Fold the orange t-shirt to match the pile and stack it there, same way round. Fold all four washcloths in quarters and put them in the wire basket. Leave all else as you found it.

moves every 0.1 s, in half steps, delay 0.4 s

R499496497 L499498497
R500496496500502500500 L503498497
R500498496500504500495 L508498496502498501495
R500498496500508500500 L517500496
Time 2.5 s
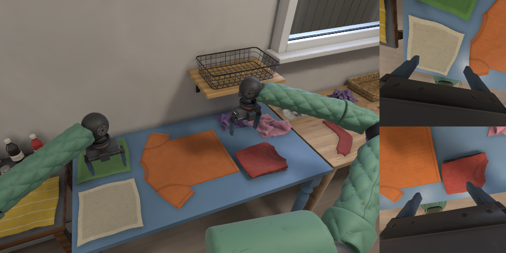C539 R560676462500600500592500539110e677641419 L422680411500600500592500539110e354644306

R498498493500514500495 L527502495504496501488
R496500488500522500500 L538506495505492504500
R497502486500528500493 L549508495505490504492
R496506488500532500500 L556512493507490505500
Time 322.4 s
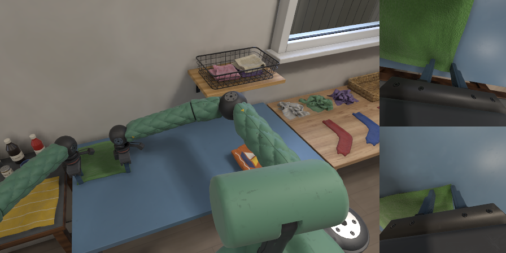C539 R424727452500600500532500405039e546637456 L372727435500600501532501405037e352650311

L501502503
R501506503500500500490 L501502503497500501493
R501504503 L500504504
R503504503500500500493 L500502504500500500495
R500504504 L499502502
R500504504500500500494 L499504502500500500494
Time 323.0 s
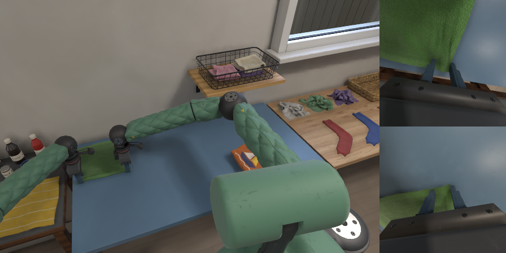C539 R423727452500600500532500405033e546637456 L372727435500600501532501405034e353651311

L499502502
R503504503500500500495 L499502502500500500494
R502504505 L499502504
R500504504500500500496 L499502502500500500497
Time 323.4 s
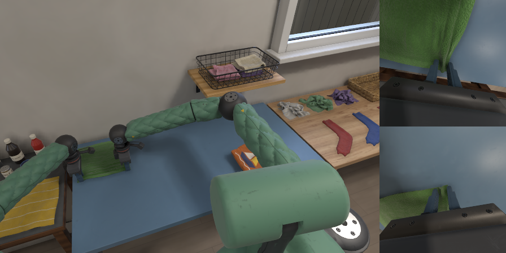C539 R423727453499600500532500405021e546637455 L372727436500600501532501405021e353651312

R500504504 L501504503
hold
L500502500
hold
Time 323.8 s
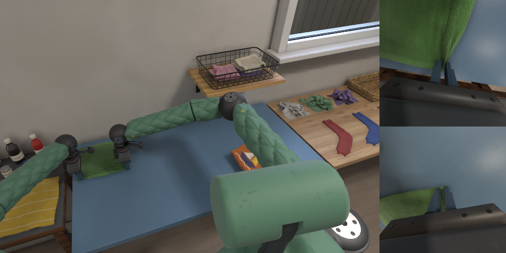C539 R423727454499600500532500405011e546638455 L371727437500600501532501405010e353651313

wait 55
R504502500 L503502497
R505500498 L504500495
R505494493 L503494491
R507490488 L505490487
R509484482 L509484482
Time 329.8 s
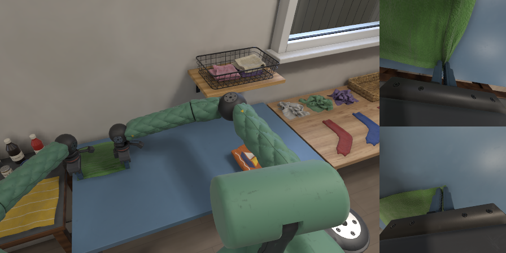C539 R423727454499600500532500405005e546638455 L371727438500600501532501405006e353651314

R510480480 L510480480
R512482474 L512482474
R513488471 L513488471
R515492465 L515492465
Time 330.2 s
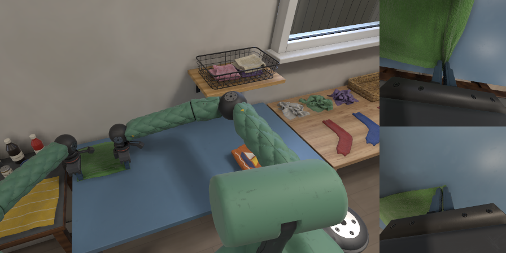C539 R423727453499600500532500405005e546637456 L371727437500600501532501405006e353651312

R517494461 L517492459
R519494456498500499500 L519494456
R520494452 L519494454e498498478
R522494453 L522494453
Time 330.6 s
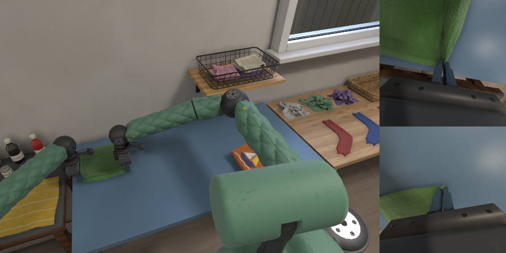C539 R425724447499600500532500405005e548635456 L374724431500600501532501405005e352650307

R522494453 L522492453
R520496452 L523496451
R521496450 L521496450
R521496448e493498497 L521496448
